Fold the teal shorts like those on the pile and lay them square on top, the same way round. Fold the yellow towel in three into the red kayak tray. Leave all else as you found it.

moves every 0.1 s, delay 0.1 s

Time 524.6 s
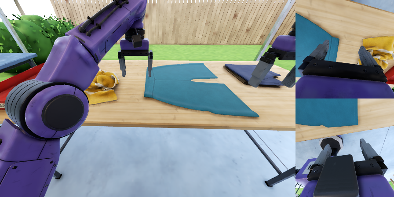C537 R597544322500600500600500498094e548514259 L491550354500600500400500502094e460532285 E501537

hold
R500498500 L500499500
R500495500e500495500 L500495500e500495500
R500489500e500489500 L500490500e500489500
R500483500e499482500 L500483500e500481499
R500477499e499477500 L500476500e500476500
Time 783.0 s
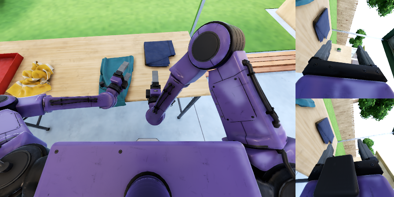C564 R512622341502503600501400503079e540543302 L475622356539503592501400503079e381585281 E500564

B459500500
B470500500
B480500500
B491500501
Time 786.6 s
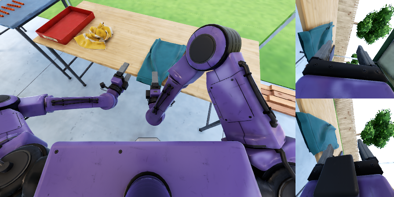C564 R512624341502503600501400503079e539544301 L475624356538503592502400503079e382584281 E500564

R500529500e501529500 L500529500e500530500
R500529500e501529500 L500529500e500530500
R500530500e500530500 L500529500e500530500
R500531500e500530500 L500530500e500531500
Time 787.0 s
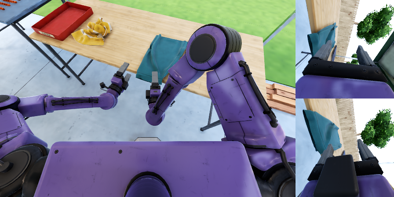C564 R512624341502503600501400503079e539544301 L475623356538504592502400503079e382584281 E500564

R500531500e500531500 L500531500e500531500
R500531500e500531500 L500531500e500531500
R500530500e500530500 L500531500e500531500
R501529500e500529500 L501530500e500530500
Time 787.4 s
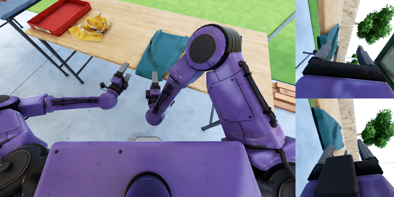C564 R512624341502503600501400503079e539545301 L475623356538503592502400503079e382586281 E500564

R501529500e500529500 L501529499e500529500
R500528500e501528500 L501528499e500528500
R500528499e501529500 L500528500e500528500
R500529500e500529500 L500529500e500529500
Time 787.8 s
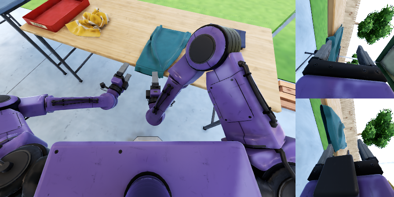C564 R512624341502503600501400503079e539544301 L475624356538504592502400503079e382585281 E500564

R500529500e500529500 L500529500e500529500
R500528500e500528500 L500528500e500529499
R500526500e501527500 L500526500e500527500
R500523500e503524499 L500523500e499526499
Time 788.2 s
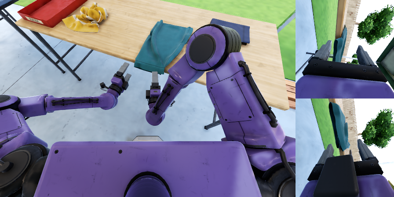C564 R512624341502503600501400503079e539544301 L475624356538504592502400503079e382585281 E500564

R500518500e504519499 L500518500e498522499
R500512500e503513499 L500512500e498516499
hold
hold
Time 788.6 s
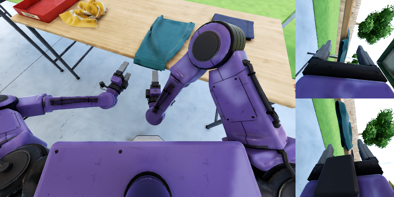C564 R512622341502503600501400503079e540543301 L475622356538504592502400503079e382585281 E500564

hold
hold
R503501502 L505501502
R506500505 L510500505e507498511
R511499510 L517499510500501500500e514495520
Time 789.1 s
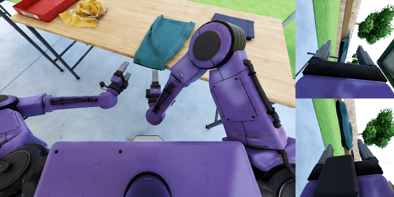C564 R512622341502503600501400503079e541543301 L476622356538503592502400503079e382585282 E500564

R515499514 L523499514e518494525
R516499517500501501500 L525499517e520495526
R515499518 L524499517500501500500e522493526
R513498519 L519499517e521489524
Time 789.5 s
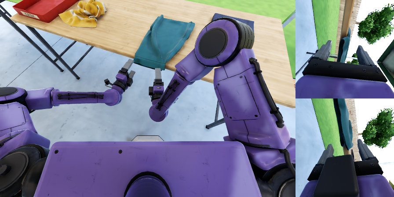C564 R516622345502503600501400503079e544543302 L482621360539503592501400503079e387584287 E500564

R510498518 L514499518e520486522
R507499518 L511499518e518486519
R505499517 L510499517e516488516
R503499516 L508499515e514490513
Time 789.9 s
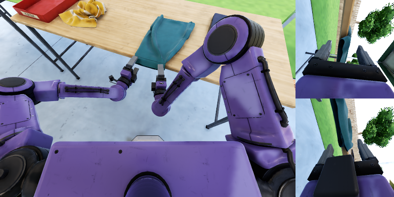C564 R519621351503503600502400503079e549542303 L487621366540503592501400503079e393580294 E500564

R503499515 L507499514e512490511
R502499512 L506499511e512491510
R502499511 L504499510e511490509
R501499509 L504499508e508490507
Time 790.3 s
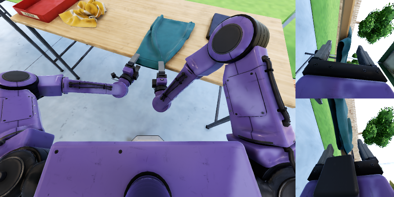C564 R520621356503503600502400503079e552543304 L489621370540503592501400503079e397577298 E500564

R500499507 L502499506e508492506
Le505493504
hold
hold
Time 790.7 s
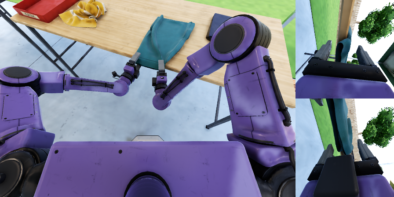C564 R520621358503503600502400503079e554543304 L490621372540503592502400503079e400575300 E500564

hold
R500500501500500500493 L500500501500500500492
R500500502500500500484 L501500502500500500484e504495503
R499499503 L501499503e505491504
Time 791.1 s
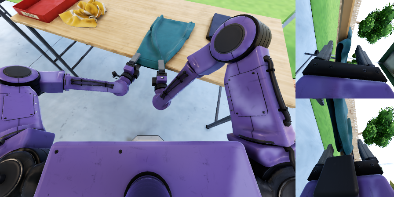C564 R520621358503503600502400503079e554543304 L490621372540503592502400503063e400574300 E500564

R499499503 L501499503e507490505
Le506492504
R499499501
hold
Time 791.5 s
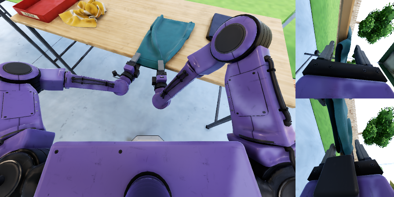C564 R520621359503503600502400503063e554543304 L490621373540503592501400503063e402572302 E500564

R499500500500500500489 L500500500499500500489
R500500500
L500499500
hold
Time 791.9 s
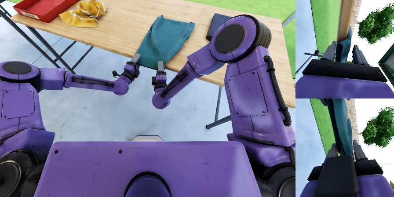C564 R520621359503503600502400503052e554543304 L490621373540504592501400504052e402571302 E500564

R500499500500500500489 L500499499500500500489
R500499499 L500499499
R500498499500500500490 L500499499500500500489e502496502
L500498499e504494502
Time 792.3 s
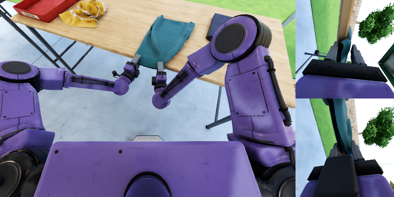C564 R520621359503503600502400503031e554543304 L490621373540504592501400504030e402571302 E500564

R500498499500500500490 L500498499500500500490
R500498499500500500490 L500498499
R500499498500500500497 L499499499500500500497
R500499499
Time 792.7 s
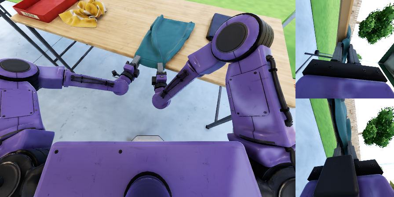C564 R520620358503503600502400503018e554542304 L490620372540504592501400504017e403569302 E500564

hold
hold
R500500500500500500491 L500499499500500500491
R500500499
hold
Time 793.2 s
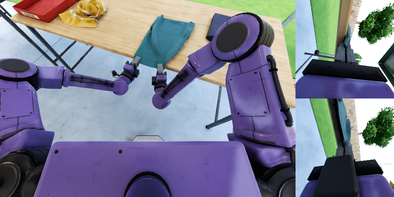C564 R520620358503503600502400503009e554542304 L490620372540504592501400504008e403569302 E500564

hold
R500500500500500500497 L500500500500500500497
hold
hold
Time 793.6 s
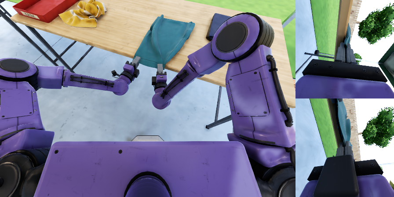C564 R520620358503503600501400503007e554542304 L490619372540504592501400504007e403569302 E500564

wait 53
R500496500499499500500 L500497500
R500493499498499501500 L500493499499499500500e502488501
R500487499497499501500 L500488499498499501500e506479502
R500482499497500501500e513482493 L501483499497500501500e507469501
R500478501495500502500e514477489 L501479500495500502500e507463499
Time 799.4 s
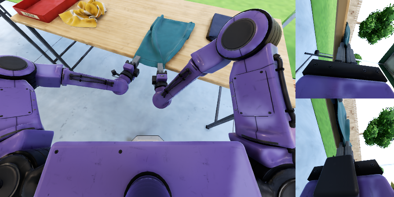C564 R520617358502505600502400505007e556540303 L490617372539505592502400505007e403566302 E500564

R500475502494500503500 L501476502494500503500e508457497
R502472504492500503500 L501472504492500504500e510453494
R502470505491500503500 L502470506491500504500e513451492
R504467507491500504500e536475482 L503468507491500504500e513449489
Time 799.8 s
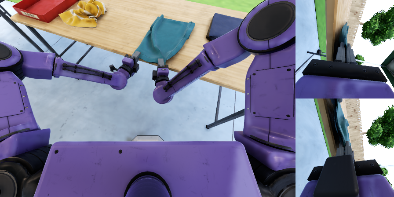C564 R520610359502512599505401512007e562533300 L490610373539512591505401511007e406554302 E500564

R503466508491500504500e531474479 L504466508491500504500e516448486
R504465510491499505500e530474476 L504465509490499504500e522445483
R504465512490499506500e528475474 L505464512490499505500e530442479
R507463516490499506500e530477472 L506462516489499506500e538441475
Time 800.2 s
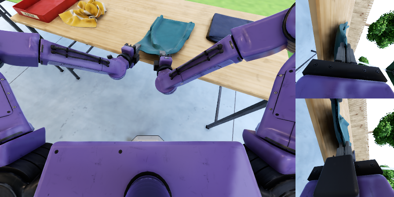C564 R522598362501523597510403523007e575523292 L492598376538524589510403522007e412533296 E500564

R508461519490500507500e526478471 L508459520489499507500e546442472
R509460522489500507500e524480472 L508457522489499507500e550447470
R509461523489500507500e518481472 L509457523489499507500e553455470
R509464522489499506500e517486476 L508461522489499506500e555464471
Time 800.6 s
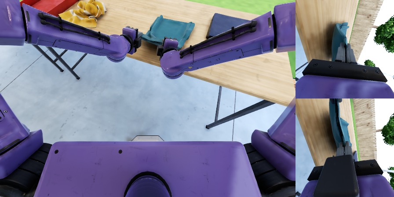C564 R524588368499533595516407532007e581518285 L494588382536536586516407532007e422520290 E500564

R509468520490499506500 L508466519489500506500e561471472
R507475516490499506500 L507475515489500506500
R505482512490500507500e508496490 L506480510490500506500
L504487506
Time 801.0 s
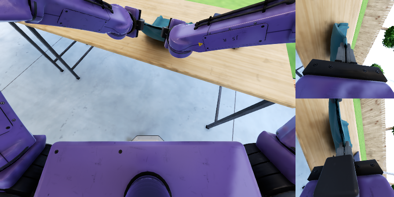C564 R527578374496543590521412543007e586515279 L496578388533548581522412543007e440510281 E500564

R500495503496500503500
R499498500
L498499500
hold
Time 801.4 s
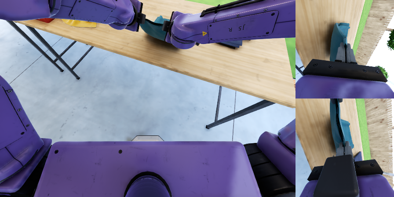C564 R527576375494547588525415547007e587514277 L497575389531552579525415547007e452508276 E500564

hold
hold
hold
hold
hold
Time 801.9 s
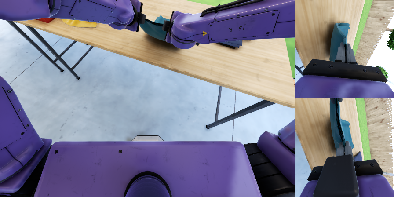C564 R527576375494547588525415547007e587514277 L497575389531552579525415547007e452508276 E500564

R500498500 L500498499
R500495500e500495500 L500495499e502495499
R500490500e500490500 L500490499e501490499
R500484499e500483500 L500484499e501483500
R500478499e500478500 L500478499e500477500
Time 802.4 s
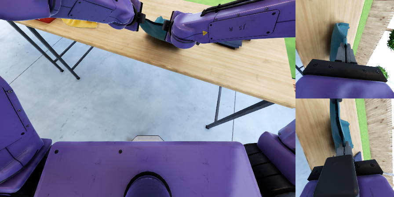C564 R527576375494547588525415547007e587514277 L497575389531552579525415547007e452508275 E500564

R500472499e500473499 L500472499e502473499
R500466499e500470498 L499466499e504470496
R500465500e500470498 L499465500e505470496
R500467500e500471498 L500467500e504471497
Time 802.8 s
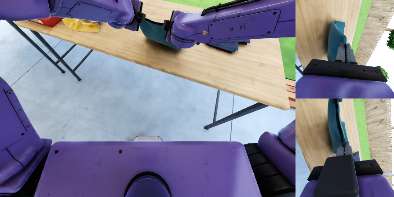C564 R527575375494547588525415547007e587513276 L497574388531553579525415547007e453507275 E500564

R499470500e500472499 L500470500e503472499
R499473500e500472500 L500473500e501472500
R500472499e500472500 L500472500e500472500
R500471499e501472500 L500471499e501471499
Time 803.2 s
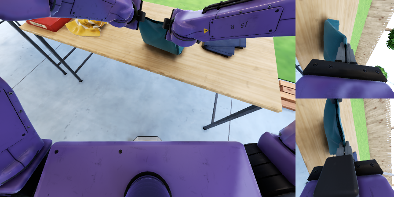C564 R527575375494547588525415547007e587514276 L497573389531553579525415547007e453508274 E500564

R500471499e501472500 L500471499e500471500
R500470499e500471500 L500470499e501471499
R500471500e500471500 L499471499e500471500
R500472500e500471500 L499472500e500471500
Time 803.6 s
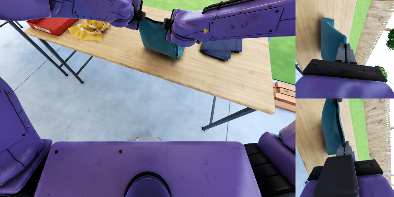C564 R527575375494547588525415547007e587514276 L497573389531552579525415547007e453509274 E500564

R500471500e500471500 L499471500e501471500
R500471499e500471500 L500470500e502471499
R500471499e500471500 L500471499e501471500
R500471499e500471500 L500471499e501471500
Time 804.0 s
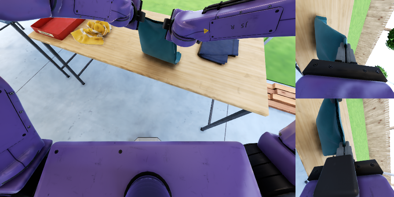C564 R527575375494547588525415547007e587514276 L497573389531553579525415547007e454509274 E500564

R500471500e500471500 L500471499e501471500
R499470500e500471500 L500470500e502471499
R500471500e500471500 L500471500e500471500
R500471499e500471500 L500471500e499471500
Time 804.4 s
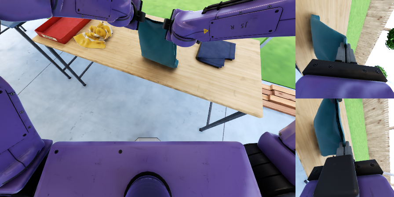C564 R527575375494547588525415547007e587513276 L497573389531552579525415547007e454507274 E500564

R500471499e500471500 L500471499e499471500
R500471499e500471500 L500471499e500471500
R500471500e500472501 L500472499e499471500
R500474500e500473502 L500474499e495472503
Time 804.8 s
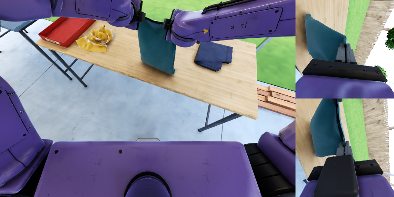C564 R527575375494547588525415547007e587514276 L497574389531552579525415547007e454509274 E500564

R500479500e500475503 L500479499e490474506
R500485499e500481503 L500485500e494481504
hold
L500496500
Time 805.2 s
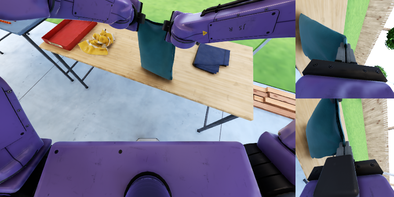C564 R527576375494547588525415547007e587514277 L497575389531553579525415547007e452508276 E500564

hold
R500498500
hold
hold
hold
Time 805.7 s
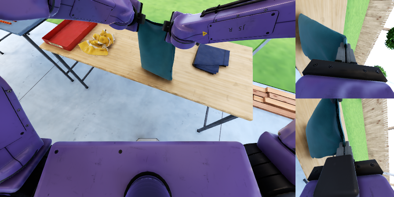C564 R527576375494547588525415547007e587514277 L497575389531552579525415547007e452508276 E500564

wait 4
R500497498498504502500 L500497499498504502500
R500495496496508504500 L501495498496508504500
R499491494495511506500 L502490498495511506500
R498488491495513506500 L503486498495513506500e508499496
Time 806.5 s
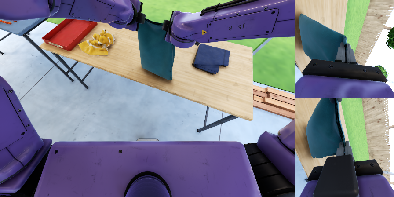C564 R527576375496548588527416547007e586513276 L497575388533554577527416547007e453508275 E500564

R497484488495513506500 L505482498495513506500e506500498
R496481486495514506500 L505478499495513506500
R495479485495513507500 L505476499494513507500
R494478483494513507500 L505474498494513507500
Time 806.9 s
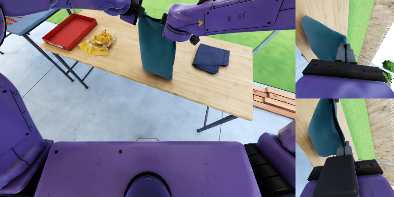C564 R526572372505553585539421547007e582511275 L499570388539560569539421547007e455508274 E500564

R494477481494513507500 L506474498494514507500
R493478480494514507500 L506475497495514506500
R492480479495513506500 L506478497495514506500
R492482479495513507500 L505480496495513507500
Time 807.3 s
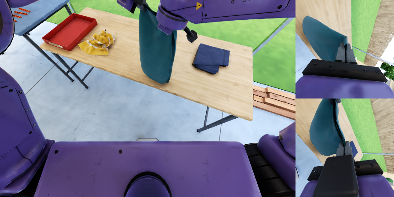C564 R525565366512559580552427545007e579508271 L500562388544568559552427545007e456509275 E500564

R492484478493513508500 L505483493493513509500
R494486476492513511500 L507486490492512511500
R494487473491513513500 L509488485491512513500
R495488471491512514500 L510489480491512514500
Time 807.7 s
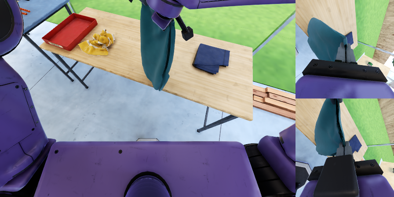C564 R522560360518565574564435541007e577506269 L502557386545575548564435541007e456510278 E500564

R494489469491512514500 L510490476491513514500
R493490467491512514500e510501497 L508490474491513514500e503505506
R492492467491513514500e511503501 L504492474491512514500
R490494467491512514500e512505504 L500494475491512514500
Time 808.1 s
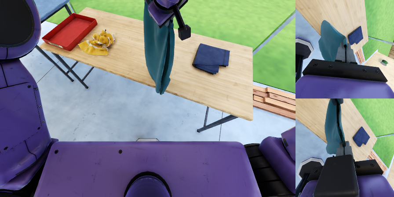C564 R520557351517574565578450537007e578505266 L505554379538585535578450537007e458512280 E500564

R487497468491511515500e513506506 L496497475492510515500
R484499467492509516500e515508508 L493499474493509516500e500499499
R480500466493507516500e514508507 L490499472494507517500e497495495
R478500465494506516500 L488499469494507517500e495493493
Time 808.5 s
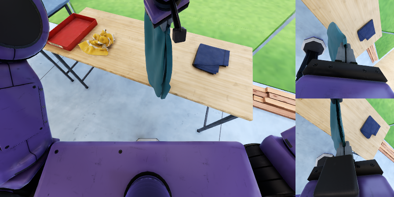C564 R516555341511582556589466531007e583507268 L504553372527593524589466531007e459513281 E500564

R476499466495506516500 L486499469494506517500e498493491
R476499469495506517500 L486499470494506516500e499494492
R479499475494506517500 L488500475494506516500e501499497
R484499482494506516500 L490499482494506516500e504503501
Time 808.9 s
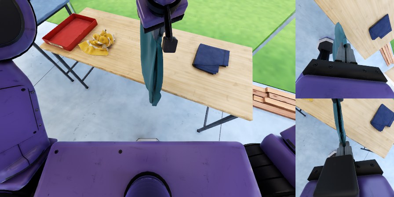C564 R509556330500586551595484526007e586509269 L500553363511598517595485526007e458511279 E500564

R490500489495504512500 L494500489496505512500
L497500495
R498500498499501503500
hold
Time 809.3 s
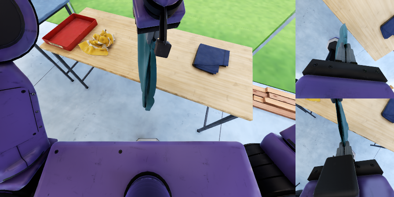C564 R505556326490588547598500521007e588510270 L498553358498599512598499521007e459511278 E500564

hold
hold
hold
B502500495
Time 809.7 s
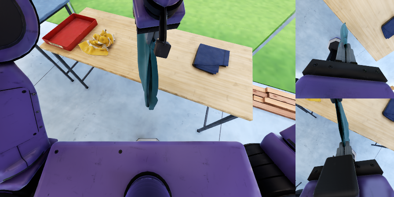C564 R505556326490588547598500521007e589510270 L498552358498599512598500521007e459512279 E500564

B505500485
L500500500 B509500471
L502500501 B513500459
R503500501 B517499447
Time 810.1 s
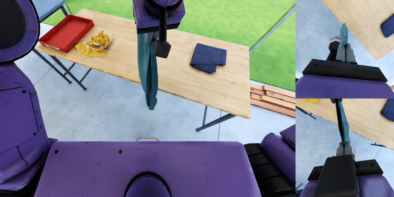C564 R505556326490588547598500521007e589510271 L498552358498599512598499521007e459512279 E500564

B520499437
B523499429
R502499500 L502500500 B525498424
B527498418
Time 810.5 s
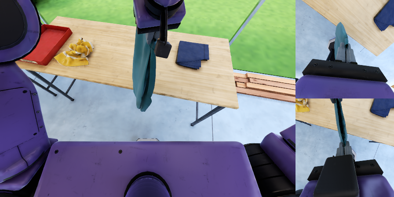C564 R505556326490588547598500521007e589510270 L498553358498599512598500521007e459512279 E500564

B527498417
B527498418
L501499499 B527498418
B526498421
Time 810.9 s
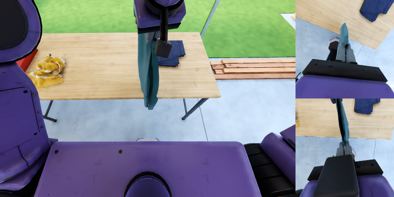C564 R505556326490588547598500521007e589510270 L498553358498599512598500521007e459512279 E500564

B524498428
B521498436
B518499446
B514499457
